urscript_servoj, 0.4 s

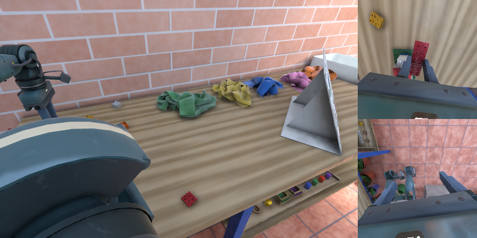R joints 130 69 -94 116 -61 113 -127, 330 -301 278, 0 0 -100, 0 -100 0, 110. L joints 87 134 -82 83 -88 96 -71, 22 708 114, 1 -1 -100, -34 -94 1, 31. Torso joints 303. Base. Head 54 34. Camera 81 71 450, 49 67 -57, 81 -59 0
servoj([2.2627, 1.1956, -1.6343, 2.0311, -1.0606, 1.9639, -2.2098]) # right
rq_move(0) # right
servoj([1.5201, 2.3417, -1.4374, 1.4425, -1.5301, 1.6753, -1.2446]) # left
rq_move(184) # left
set_torso([0.303])
set_base([0.000, 0.000, 0.0000])
set_head([0.9400, 0.6012])

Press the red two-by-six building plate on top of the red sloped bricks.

servoj([2.2686, 1.1901, -1.6311, 2.0215, -1.0541, 1.9715, -2.2097]) # right
servoj([1.4658, 2.2904, -1.4060, 1.0472, -1.5395, 1.6882, -1.4385]) # left
rq_move(255) # left
set_torso([0.300])
set_base([0.000, 0.000, 0.0002])
